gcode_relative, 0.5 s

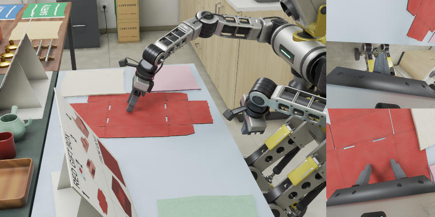R 654 -67 18, 42 -6 -91, -13 -99 0, 55. L 328 239 59, -1 -50 -87, -3 -87 50, 0. Base. Camera 753 1302 739, -14 -87 -48, -99 16 -1

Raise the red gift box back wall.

T1 G91 G1 X-26.3 Y14.3 Z-2.0 A-0.2 B-0.3 C0.4 S55.0
